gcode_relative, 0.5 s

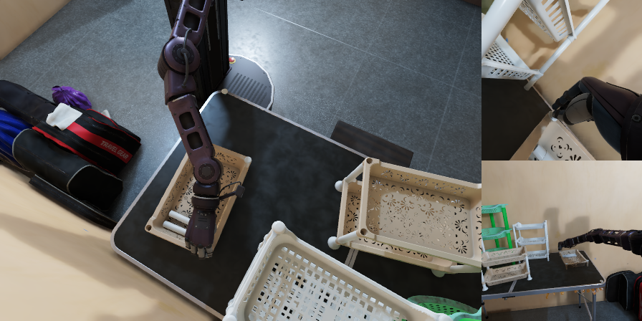R 415 -784 771, 18 -45 -88, 33 -81 48, 0, tips 13 32 104, 20 42 106, 5 42 106, -8 34 56, -18 33 50. Camera 506 -802 1475, -18 35 -92, 88 48 1

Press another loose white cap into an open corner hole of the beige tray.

G91 G1 X2.8 Y0.7 Z-6.5
M100 (thumb) 1.1 12.8 -5.1
M100 (index) -2.0 -6.8 -3.0
M100 (middle) -0.8 -6.2 -3.9
M100 (ring) 0.0 0.0 -3.2
M100 (little) -0.2 -0.1 -1.4
